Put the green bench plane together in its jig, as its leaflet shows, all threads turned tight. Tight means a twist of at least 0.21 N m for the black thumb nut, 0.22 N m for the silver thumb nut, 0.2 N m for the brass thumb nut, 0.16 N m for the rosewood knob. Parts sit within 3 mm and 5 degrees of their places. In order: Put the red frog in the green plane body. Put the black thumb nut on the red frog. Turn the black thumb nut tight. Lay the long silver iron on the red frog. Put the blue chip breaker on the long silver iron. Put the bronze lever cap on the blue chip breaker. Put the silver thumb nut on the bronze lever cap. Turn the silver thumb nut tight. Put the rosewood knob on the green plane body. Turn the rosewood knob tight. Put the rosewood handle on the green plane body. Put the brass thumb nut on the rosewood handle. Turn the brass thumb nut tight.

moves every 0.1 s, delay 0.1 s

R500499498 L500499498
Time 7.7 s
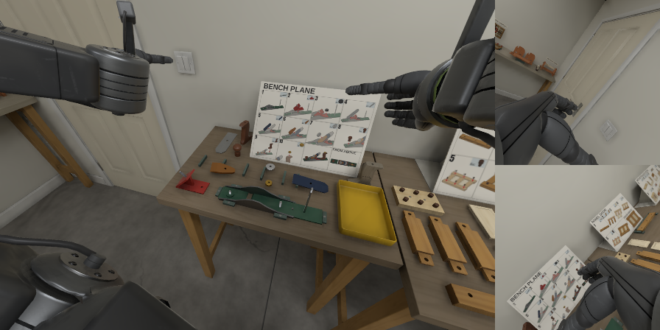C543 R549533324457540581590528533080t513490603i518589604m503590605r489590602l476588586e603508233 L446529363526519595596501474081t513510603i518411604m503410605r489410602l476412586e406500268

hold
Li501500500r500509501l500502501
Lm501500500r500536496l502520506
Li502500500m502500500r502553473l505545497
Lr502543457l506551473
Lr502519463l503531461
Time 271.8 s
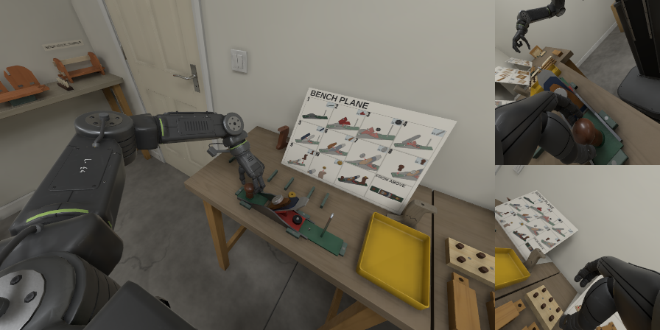C543 R632587267511591541524458587052t511507604i518572605m503572605r492531550l483532545e605578160 L501620354500600499426501568043t513489605i520433606m505433606r492465552l482466547e429558329

Lr500500502l500500501
Lr500500502l500500501
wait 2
L501484501501500499500i500501500m500501500r500501501l501501501
L504468504502499497500t500493499i500504499m500504499r500501500
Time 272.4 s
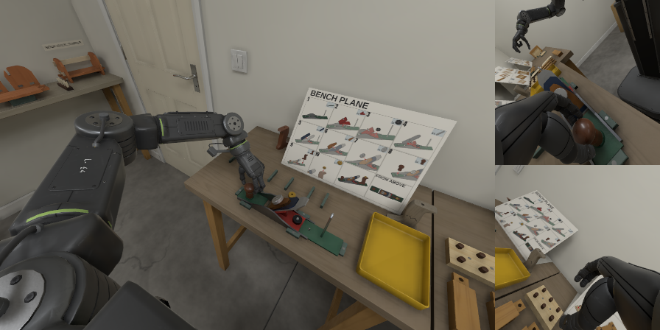C543 R632587267511591541524458588052t511507604i518572605m503572605r492531550l483532545e605578160 L501620354500600499426501568042t513488605i520433606m505433606r492466555l481466549e429558329

L510448511506498495500t500498500i500502500m500502500r500500501l501501501e500480500
L517437519509496492500t500491499i500505499m500504499r500500499e503475500
L525434528512495490500t500502500i500499500m500499500r500500501
L531439535514494488500i500499500r500501500
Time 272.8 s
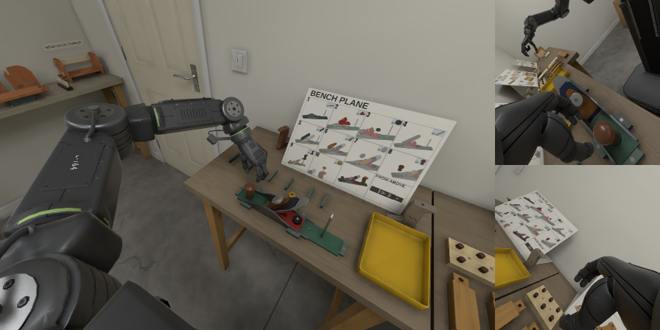C543 R632587267511591541524458587052t511507604i518572605m503572605r492531550l483532545e605579160 L505604359506600507425500566032t513482604i520437605m505437605r492466555l482467550e430551329

L535457538515493488500r500500501
L534478538514493489500
L526501528510495492500
L515516517507497495500r500500499e512507504
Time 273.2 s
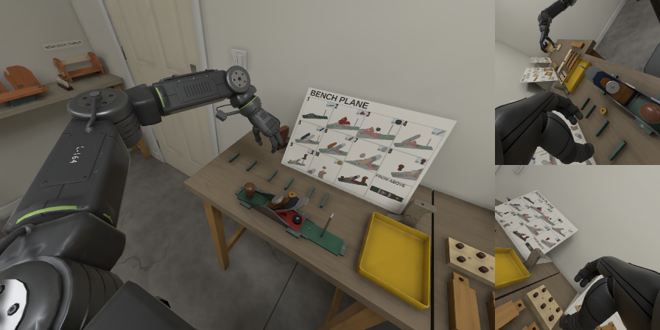C543 R632586267511591541524458587052t511507604i518572605m503572605r492531550l483532545e605578160 L517590372518596523420500560038t513486604i520435605m505435605r492466556l482467550e437549331

L506518507
L501511502502499498500
hold
hold
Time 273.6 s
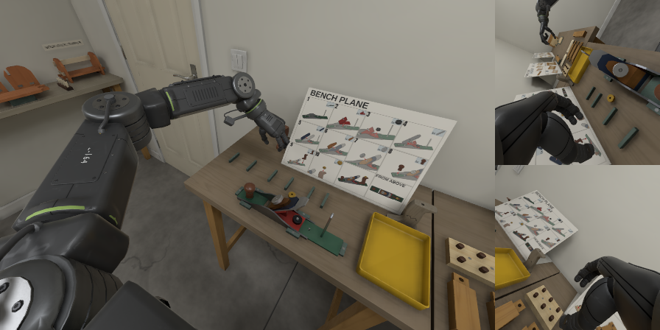C543 R632586267511591541524458587052t511507604i518572605m503572605r492531550l483532545e605578160 L520595375520594527419501559038t513486604i520435605m505435605r492466555l482467550e438550331

hold
hold
B502506496
B507517489
B513529480
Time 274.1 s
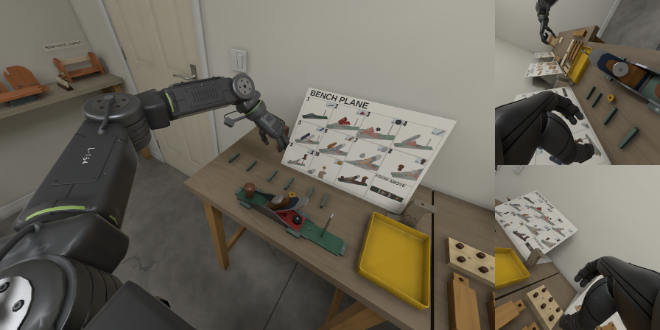C543 R632587267511591541524458587052t511507604i518572605m503572605r492531550l483532545e603578161 L520595376520594528419500558038t513486604i520435605m505435605r492466555l482467550e436550334

B518540473
B521549467
B524556462
B526559459
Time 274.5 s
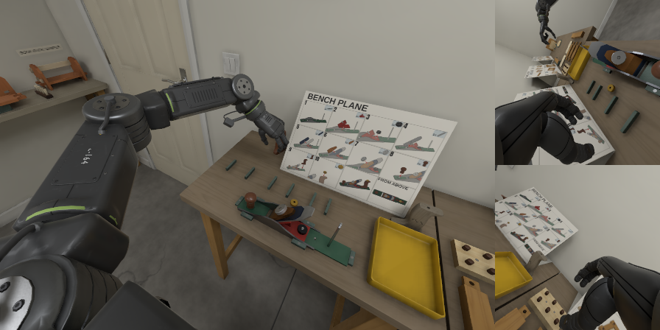C543 R632587268511591541524458588052t511507604i518572605m503572605r492531550l483532545e602578161 L520595376521594527419501558038t513486604i520435605m505435605r492466555l482467550e437550335

B527560459
B527558460
B525554463
B521547467
